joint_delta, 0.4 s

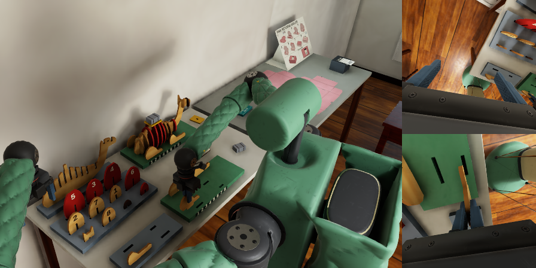R joints 80 57 -108 136 -108 76 3, 470 -197 107, -9 2 -100, -98 19 9, 7. L joints 90 58 -81 112 93 -98 54, 718 308 383, 0 0 -100, 0 -100 0, 110. Torso joints 747. Base. Camera -80 812 1296, 36 -72 -59, -88 -47 4

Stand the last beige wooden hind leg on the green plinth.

R488572475508478482443493 L499498499497499500499500 B500500501
